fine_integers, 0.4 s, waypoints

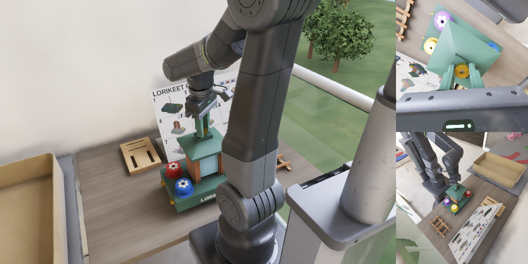R 350 -19 256, 0 0 -100, -58 81 0, 27. Base. Camera -294 258 738, 76 -31 -57, -41 -91 -6
34987,-1867,25612,9584,-29900,-34,2725,0,0,0

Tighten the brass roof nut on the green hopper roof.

35021,-1880,25606,9443,-29945,-33,4025,1,-2,-1
